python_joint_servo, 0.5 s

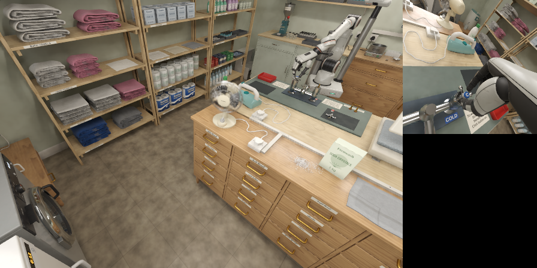R joints 23 -8 116 -50 53 47, 509 -274 1038, 3 -5 -100, 45 -89 6, 12, tips 22 42 177, 22 91 179, 9 62 105, -14 57 94, -30 55 85. Torso joints 436. Base. Camera 2167 -401 1662, -69 -30 -66, -42 91 2
arm.servo_j([0.397, -0.136, 2.024, -0.874, 0.917, 0.816])
arm.gripper.move(0.012)
arm.move_thumb(0.022, 0.042, 0.177)
arm.move_index(0.022, 0.091, 0.179)
arm.move_middle(0.009, 0.062, 0.105)
arm.move_ring(-0.014, 0.057, 0.094)
arm.move_little(-0.030, 0.055, 0.085)
torso.move(0.436)
base.move(0.000, 0.000, 0.000)

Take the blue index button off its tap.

arm.servo_j([0.397, -0.134, 2.035, -0.878, 0.903, 0.832])
arm.gripper.move(0.000)
arm.move_thumb(0.021, 0.048, 0.177)
arm.move_index(0.023, 0.081, 0.177)
arm.move_ring(-0.014, 0.057, 0.093)
arm.move_little(-0.030, 0.055, 0.084)
